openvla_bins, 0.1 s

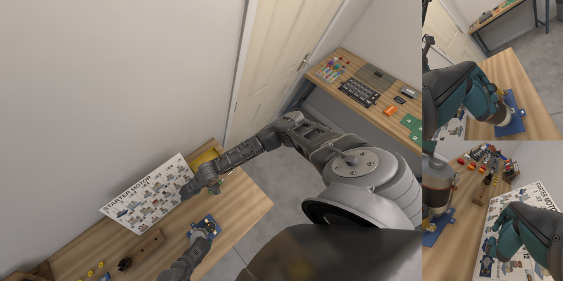R -96 273 816, 0 43 90, -88 43 -20, 5, tips 17 32 107, 18 62 108, 6 43 74, -10 40 66. L -31 462 698, 5 47 88, -65 69 -33, 0, tips 19 -36 106, 18 -56 109, 6 -44 63, -10 -42 56. Base. Camera 1026, 0 -43 -90

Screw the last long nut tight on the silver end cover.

128 128 128 128 128 128 14 128 128 128 128 128 128 128 128 128 128 128 128 128 128 128 128 133 138 0 128 128 128 128 128 128 128 128 128 128 128 128 128 128 128
